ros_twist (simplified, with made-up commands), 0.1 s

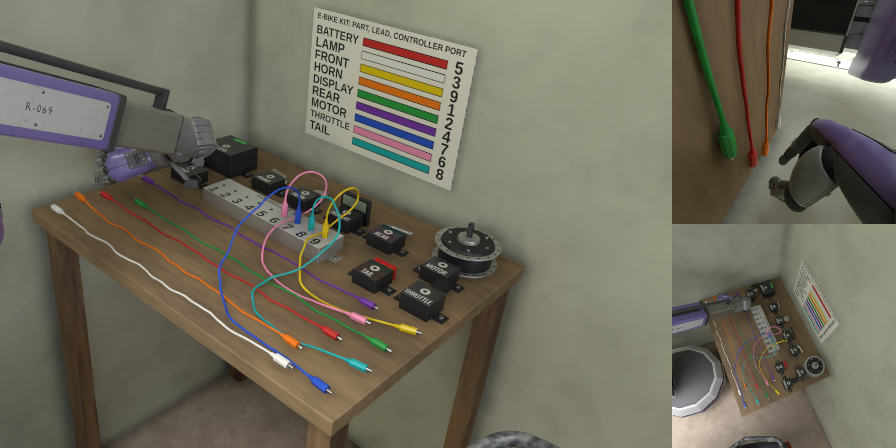R 458 332 54, -11 86 -50, -99 -13 -2, 5, tips 15 30 122, 15 65 123, 6 36 87, -9 31 78, -19 32 71. Base. Camera -42 -892 663, 61 63 -48, 75 -66 9

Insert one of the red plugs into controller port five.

twist: {linear: {x: -0.001, y: 0.001, z: -0.117}, angular: {x: 0.00, y: 0.00, z: 0.00}}
gripper: {position: 0.005}
thumb: {thumb_x: 0.000, thumb_y: 0.000, thumb_z: 0.000}
index: {index_x: 0.000, index_y: 0.000, index_z: 0.000}
middle: {middle_x: 0.000, middle_y: 0.000, middle_z: 0.000}
ring: {ring_x: 0.000, ring_y: 0.000, ring_z: 0.000}
little: {little_x: 0.000, little_y: 0.000, little_z: 0.000}
cmd_vel: {linear: {x: 0.000, y: 0.000}, angular: {z: 0.00}}
